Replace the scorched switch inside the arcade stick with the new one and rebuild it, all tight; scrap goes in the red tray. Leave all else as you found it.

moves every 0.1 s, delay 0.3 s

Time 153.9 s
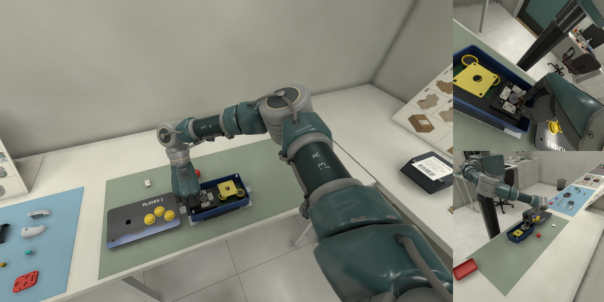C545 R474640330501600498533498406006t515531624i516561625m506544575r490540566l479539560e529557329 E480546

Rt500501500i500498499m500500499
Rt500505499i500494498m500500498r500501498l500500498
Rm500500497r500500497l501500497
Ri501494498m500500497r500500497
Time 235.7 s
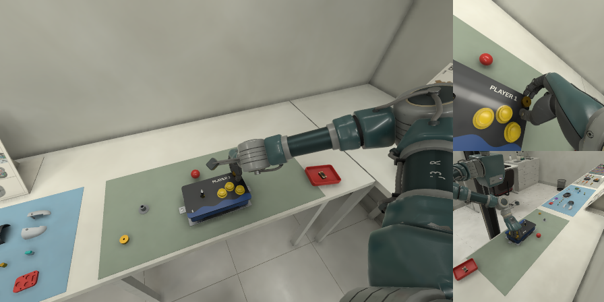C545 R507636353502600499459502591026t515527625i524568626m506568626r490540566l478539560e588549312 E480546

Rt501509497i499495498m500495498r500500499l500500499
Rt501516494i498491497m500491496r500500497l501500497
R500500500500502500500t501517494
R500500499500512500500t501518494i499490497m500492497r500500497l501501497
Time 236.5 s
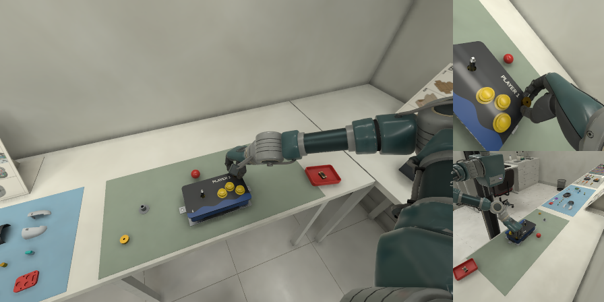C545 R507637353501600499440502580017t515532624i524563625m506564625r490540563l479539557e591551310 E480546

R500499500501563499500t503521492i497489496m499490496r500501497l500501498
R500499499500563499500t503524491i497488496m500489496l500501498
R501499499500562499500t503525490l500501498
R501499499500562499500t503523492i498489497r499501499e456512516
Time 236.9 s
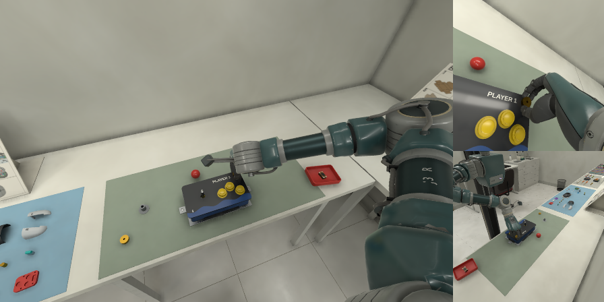C545 R507637354500600499505501600016t515532624i525562625m506564625r490540559l479540554e581555317 E480546

R501500498500562499500t503525490i498488496l500501499e456499514
R501500498500562499500t503523491i498489496m499490496r500501499
R501499498500562500500t503525490i497488495m499489495r500502499e464482509
R501499498500562500500i497488496
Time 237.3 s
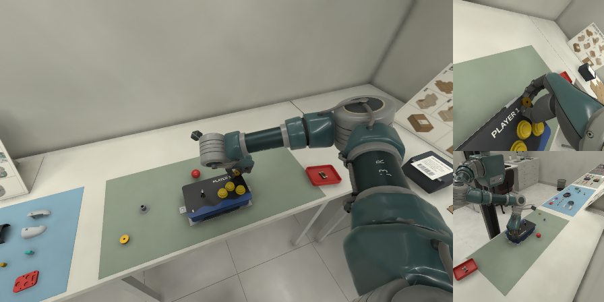C545 R507636354500600499580500560016t515532624i524562625m507564625r490541557l478541552e563560325 E480546

R501499498501562500500m499490496e483492503
R501500497500562500500
R500499497500562500500e504507499
R500500497500562501500
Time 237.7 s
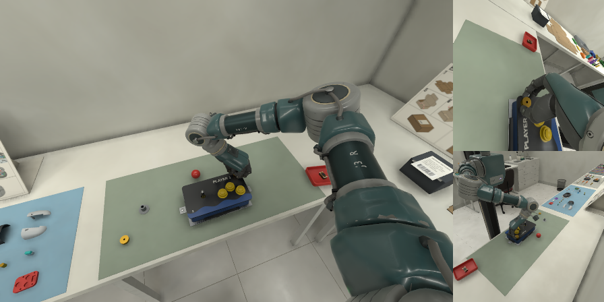C545 R508636354501600500597499476016t516532624i524562625m506563625r490543556l478542551e549556329 E480546

R500499497501562501500
R500499497501562501500
R500500497500562501500
R500500498500562501500
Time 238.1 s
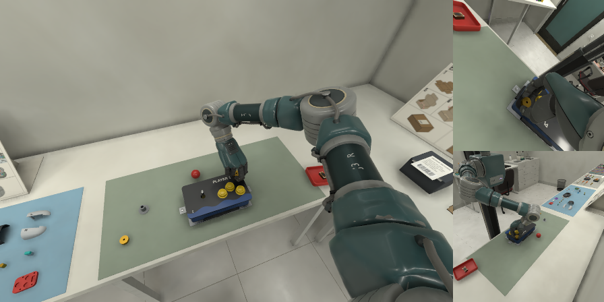C545 R508636354501600500544499410016t516531624i524562625m505562624r490543556l478542551e550558328 E480546

R499500498501562501500
R499499498501562500500
R499499498501561501500
R499499499501552501500
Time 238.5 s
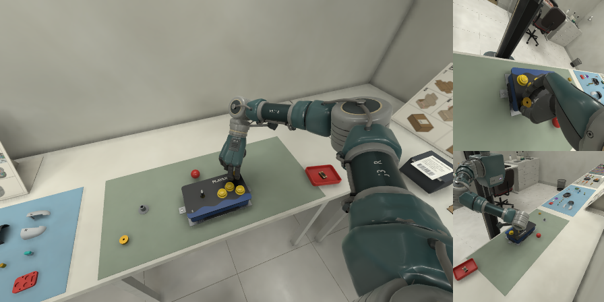C545 R508636354501600499459500409016t515531624i523561625m505562624r490543556l478542551e566561324 E480546

R499499499502540501500t502521493i499491497m500493497
R499499499502523501500t501508498i500496499m500497499
R499499499501508501500t500499500i499500500m500500499
R499500499501490500500t500499500i499501500m500501500
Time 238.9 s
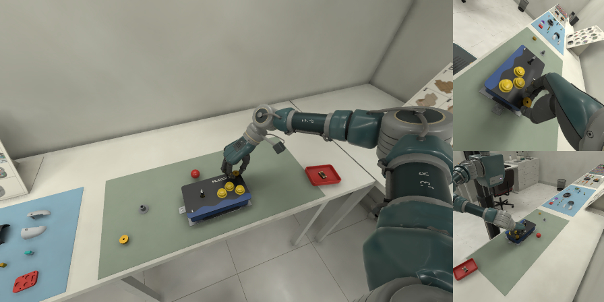C545 R507636354501600499405501469016t514531624i523562625m505563625r490543556l478542551e584559315 E480546

R499500499501474499500t501499500i499502500m500501500
R499500499500457499500t500498500i500502500m500502500e469505521
R499499499499446500500t500495500i500505500m500505500r500499501l500500501
R499499499499440500500i500505499r500497503l501498503
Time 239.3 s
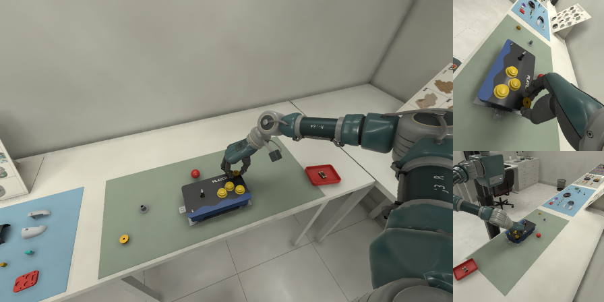C545 R507637354501600500401501483020t514529624i523563626m505564625r490543556l478542551e587558313 E480546

R499499498500438500500i500503500m501502501r500498506l501497504
R499499498500437500500r500499506l500499504
R500499498500438499500t501500500r500500503l500499503
R500499498500438499500r500500502e458495512
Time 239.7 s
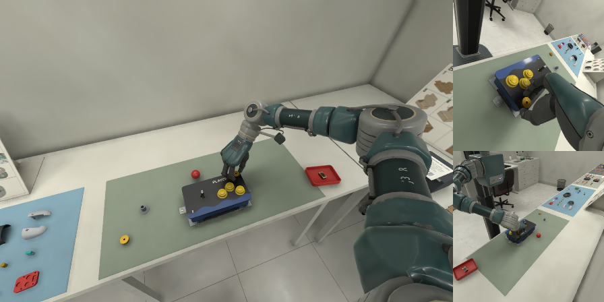C545 R507637354501600500435500424028t515525624i523568625m505569625r490542557l478541552e573561321 E480546

R500499499500438499500t500501500r500500502l501500502
R500499499501437499500r500500502
R500499499501437499500r500500502l500500502
R500499499501438499500r500500502
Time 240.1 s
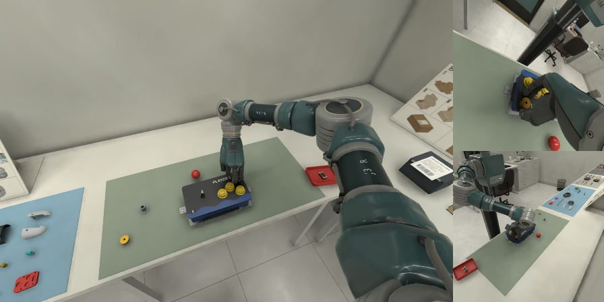C545 R507637354499600500517500402030t515524624i523569626m506569626r490540563l478539557e555561327 E480546

R500499499500438499500l500500501e498483500
R500499499500438499500
R500499499500439499500
R499499499500439500500
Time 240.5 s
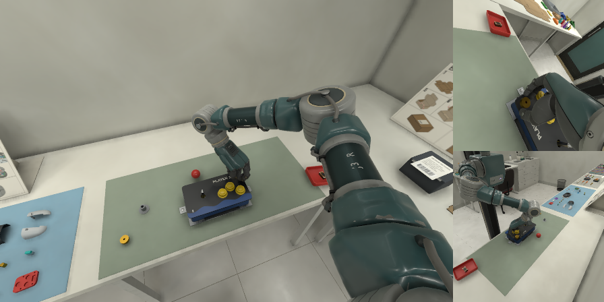C545 R508636354500600499587500451029t515525624i523569626m506569626r490540565l478539559e548556329 E480546

R499500499500439500500e527482493
R500499498500438500500e538490489
R500499498500438500500
R500500498500439500500e555507479
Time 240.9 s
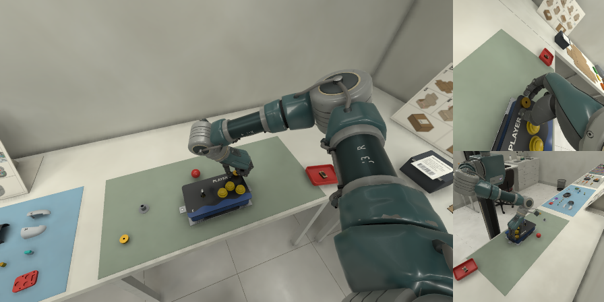C545 R508636354501600499593500536029t515525624i523569626m506569626r490540566l478539559e553549328 E480546

R499499499500439500500e559514473
R500500499500439500500
R500499500500439501500t500502500i500497500m500497500e547505469
R500499500500448501500t500505500i500495500m500494500e536505474
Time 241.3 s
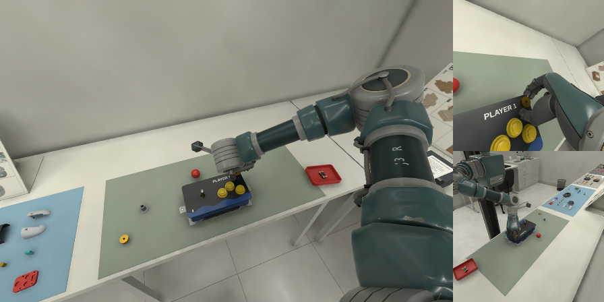C545 R507636354501600498532501595029t515525624i523569626m506569626r490540566l478539559e570547322 E480546

R500498501501460501500i500494500m500494500e525507481
R500499501500477501500t500505500i500499500m500499499
Rt500504500
Rt500503499i500496499m500496499
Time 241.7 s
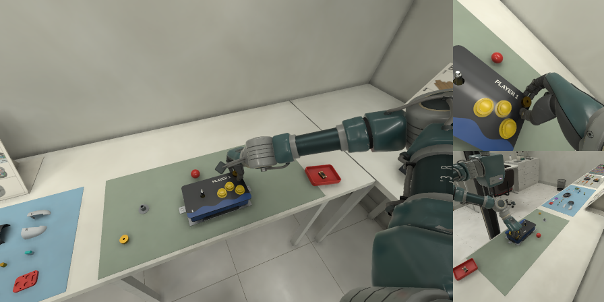C545 R507636353502600499452502588025t515527624i523567626m506567626r490540566l478539559e589550311 E480546

Rt501512496i499491498m500490497r500500498l501500498
Rt502521492i499487496m499486495r500500497
Rt502524491i498487496m499487495r500500497l501500497
Rt502525491m499487495r500500497
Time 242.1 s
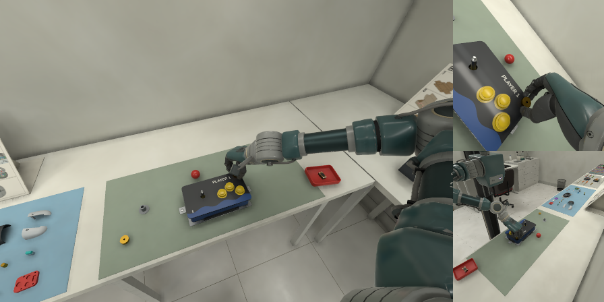C545 R507637353501600499435502576020t515530625i523565626m506565625r490540566l478539559e592551309 E480546

Rt502524491r500500497l501500498
Rr500500497l500500498
Rr500500497l500500498
hold
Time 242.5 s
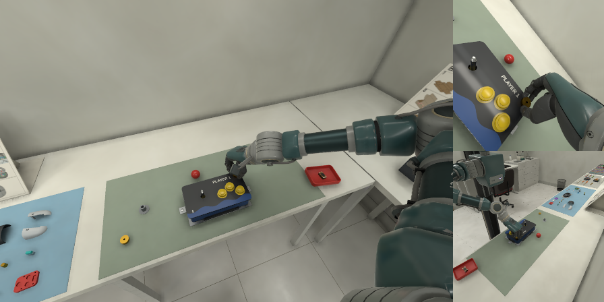C545 R507637354501600499435501576016t515531624i524562625m506562625r490540563l479539556e592551309 E480546

Rr500501497l500501498
R500499499500506500500
R500500499501518500500
R500500499501534500500r499501499l500501499
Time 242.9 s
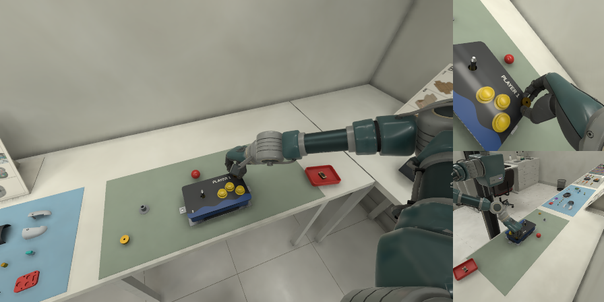C545 R507637354501600499435501576016t515531624i524562625m505562625r490540559l479540554e592551309 E480546

R500500499500547500500
R499500500500556500500
R500500500500561499500i498487495r500501499l500501499e457508529
R500500499500562499500
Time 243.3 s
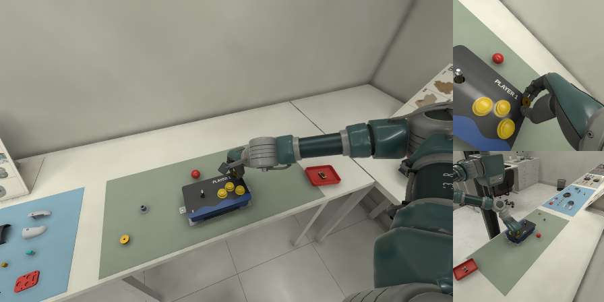C545 R507637354501600499463501593016t515532624i524562626m505562625r490542557l478541552e590554311 E480546

R500499499500562499500
R501499499500562499500
R501500498500562499500e454506516
R500500498500562499500e456486514
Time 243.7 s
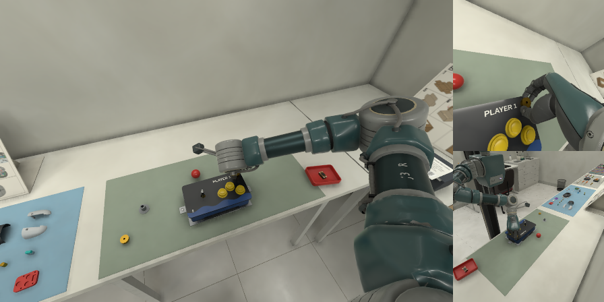C545 R507636354500600499545501589016t515531624i524562625m505562625r490542556l478542551e575558321 E480546

R500499498500562499500m501489495r500501500e458478512
R500499499500562500500e469487507
R500499499500562500500e479496504
R500499499500562500500
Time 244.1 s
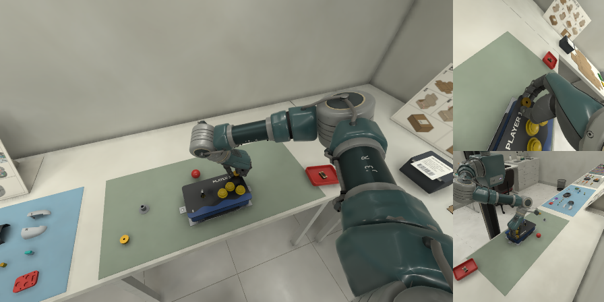C545 R508636354501600499597499523016t515531624i524562625m505561625r490543556l478542551e557558327 E480546

R500499498501562500500
R500500498501562500500
R500500498500562500500
R500500498500562501500e527508494
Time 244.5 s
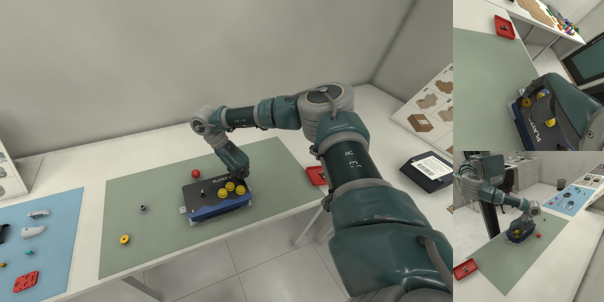C545 R508636354501600499579499439016t514531624i524561625m507562625r490543556l478542551e547556329 E480546

R500500498501562501500
R500500498501562500500
R500500499501562500500
R500500499501562501500
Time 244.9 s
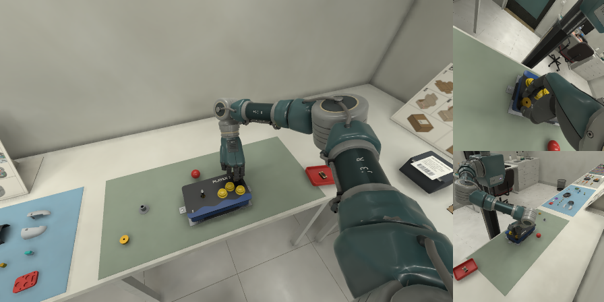C545 R508636354501600500504500400016t514531624i524561625m507562625r490543556l478542551e555561327 E480546

R500500499501562501500
R500500499501557501500t504525490i498489496
R500499499501547501500
R499499499501534501500t503515495i498493498m499492497
